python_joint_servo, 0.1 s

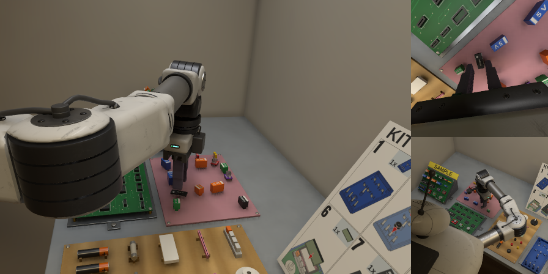R joints 47 96 -90 102 -84 89 -88, 742 42 897, -1 0 -100, 59 81 0, 24. Torso joints 606. Camera 496 -552 1293, 41 81 -41, 91 -42 7
arm.servo_j([0.813, 1.682, -1.575, 1.788, -1.458, 1.547, -1.539])
arm.gripper.move(0.024)
torso.move(0.606)

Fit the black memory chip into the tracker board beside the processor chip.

arm.servo_j([0.814, 1.679, -1.579, 1.790, -1.462, 1.543, -1.536])
